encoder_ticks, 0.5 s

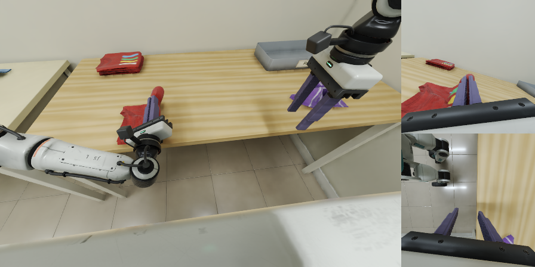R joints 116 70 -101 117 105 -99 -34, 376 -320 141, 0 0 -100, 99 -15 0, 60. L joints 76 31 -117 124 -27 -101 -45, 532 113 111, 100 1 0, 1 -91 42, 6. Torso joints 275. Base. Head -7 54. Camera 142 -9 434, 58 -7 -81, -12 -99 0
3371,2846,904,3385,3237,927,1662,60,2908,2405,717,3462,1739,894,1536,6,275,0,0,2048,1970,2667

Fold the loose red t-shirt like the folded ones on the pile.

3371,2846,904,3385,3237,927,1663,60,2909,2416,719,3468,1735,899,1545,6,275,0,0,2048,1971,2666
